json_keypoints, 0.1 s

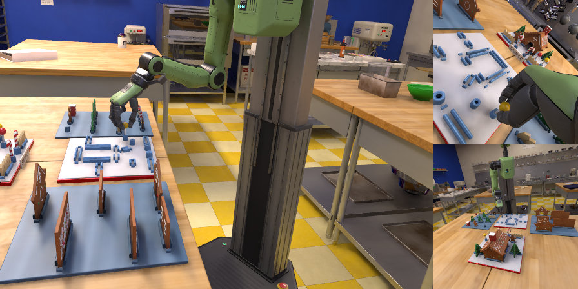R 463 -188 69, -1 0 -100, 99 -10 -1, 14, tips 15 30 124, 23 59 125, 6 59 125, -11 43 56. Base. Camera 1034 847 471, -65 -67 -36, -74 67 8
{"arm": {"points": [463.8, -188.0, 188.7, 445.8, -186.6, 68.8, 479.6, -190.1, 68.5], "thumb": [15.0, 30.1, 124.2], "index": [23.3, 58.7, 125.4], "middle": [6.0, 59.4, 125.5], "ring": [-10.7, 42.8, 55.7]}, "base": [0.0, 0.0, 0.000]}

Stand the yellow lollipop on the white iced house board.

{"arm": {"points": [464.0, -188.2, 188.6, 452.9, -187.6, 68.7, 472.8, -189.7, 68.5], "thumb": [15.0, 36.1, 122.7], "index": [23.3, 56.2, 124.4], "middle": [6.0, 55.9, 124.0], "ring": [-10.7, 42.8, 55.6]}}
